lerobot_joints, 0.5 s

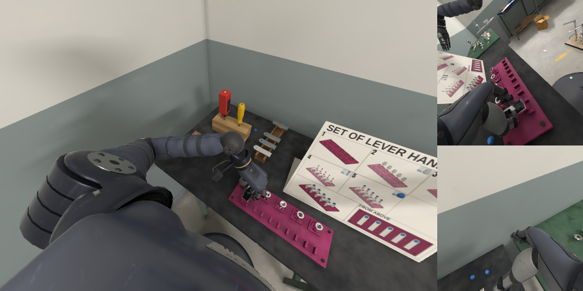R joints 52 62 -13 56 71 -71 36, 617 -614 1127, 38 57 -73, 70 -69 -17, 96, tips 15 -12 123, 21 106 124, 4 106 125, -13 107 122, -28 104 102. L joints 31 41 -50 128 69 -75 -27, 335 60 928, 0 -1 -100, 4 100 -1, 21, tips 16 -27 124, 24 -63 125, 6 -63 124, -10 -43 56, -22 -41 51. Torso joints 753. Base. Head 35 52. Camera 112 43 1457, 50 35 -79, 57 -82 0
{"right_j1.pos": 52.1, "right_j2.pos": 62.3, "right_j3.pos": -12.5, "right_j4.pos": 56.1, "right_j5.pos": 71.4, "right_j6.pos": -71.1, "right_j7.pos": 36.5, "right_grip.pos": 100, "right_thumb_x.pos": 15.0, "right_thumb_y.pos": -12.0, "right_thumb_z.pos": 123.1, "right_index_x.pos": 21.1, "right_index_y.pos": 105.7, "right_index_z.pos": 124.2, "right_middle_x.pos": 4.0, "right_middle_y.pos": 106.4, "right_middle_z.pos": 125.3, "right_ring_x.pos": -12.5, "right_ring_y.pos": 106.7, "right_ring_z.pos": 121.6, "right_little_x.pos": -28.1, "right_little_y.pos": 104.4, "right_little_z.pos": 102.2, "left_j1.pos": 31.0, "left_j2.pos": 40.9, "left_j3.pos": -50.5, "left_j4.pos": 127.5, "left_j5.pos": 69.5, "left_j6.pos": -74.6, "left_j7.pos": -26.7, "left_grip.pos": 21, "left_thumb_x.pos": 16.1, "left_thumb_y.pos": -27.0, "left_thumb_z.pos": 123.6, "left_index_x.pos": 23.8, "left_index_y.pos": -62.7, "left_index_z.pos": 125.2, "left_middle_x.pos": 6.4, "left_middle_y.pos": -62.6, "left_middle_z.pos": 124.4, "left_ring_x.pos": -10.4, "left_ring_y.pos": -42.8, "left_ring_z.pos": 55.9, "left_little_x.pos": -21.9, "left_little_y.pos": -41.4, "left_little_z.pos": 51.1, "t1.pos": 753.3, "forward.pos": 0.0, "left.pos": 0.0, "turn_left.pos": 0.0, "pan.pos": 35.0, "tilt.pos": 52.1}

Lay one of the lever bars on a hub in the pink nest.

{"right_j1.pos": 52.0, "right_j2.pos": 62.3, "right_j3.pos": -12.5, "right_j4.pos": 56.1, "right_j5.pos": 71.5, "right_j6.pos": -71.1, "right_j7.pos": 36.5, "right_grip.pos": 100, "right_thumb_x.pos": 14.9, "right_thumb_y.pos": -12.0, "right_thumb_z.pos": 123.1, "right_index_x.pos": 21.1, "right_index_y.pos": 105.6, "right_index_z.pos": 124.2, "right_middle_x.pos": 3.9, "right_middle_y.pos": 106.3, "right_middle_z.pos": 125.3, "right_ring_x.pos": -12.6, "right_ring_y.pos": 106.7, "right_ring_z.pos": 121.6, "right_little_x.pos": -28.2, "right_little_y.pos": 104.3, "right_little_z.pos": 102.2, "left_j1.pos": 31.2, "left_j2.pos": 40.9, "left_j3.pos": -50.3, "left_j4.pos": 127.7, "left_j5.pos": 69.7, "left_j6.pos": -74.8, "left_j7.pos": -26.5, "left_grip.pos": 27, "left_thumb_x.pos": 16.1, "left_thumb_y.pos": -24.9, "left_thumb_z.pos": 123.6, "left_index_x.pos": 23.8, "left_index_y.pos": -66.3, "left_index_z.pos": 125.8, "left_middle_x.pos": 6.6, "left_middle_y.pos": -66.1, "left_middle_z.pos": 125.0, "left_ring_x.pos": -10.6, "left_ring_y.pos": -43.1, "left_ring_z.pos": 55.7, "left_little_x.pos": -21.2, "left_little_y.pos": -40.7, "left_little_z.pos": 51.3, "t1.pos": 753.3, "forward.pos": 0.0, "left.pos": 0.0, "turn_left.pos": 0.0, "pan.pos": 35.0, "tilt.pos": 52.1}
